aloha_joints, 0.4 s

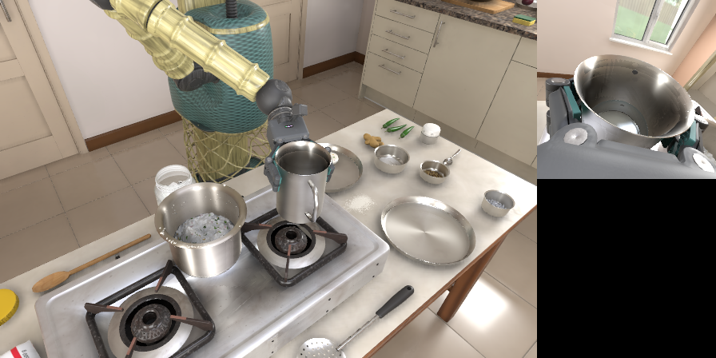R joints 152 33 23 109 45 50 112, 893 -356 296, 89 -33 -31, -35 -94 0, 101. Torso joints 421. Camera 1306 -749 785, -61 45 -65, 59 81 0
[2.650, 0.578, 0.396, 1.899, 0.782, 0.875, 1.962, 0.90, 0.421]

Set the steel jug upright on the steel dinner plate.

[2.602, 0.532, 0.444, 1.871, 0.791, 0.872, 1.975, 0.81, 0.421]
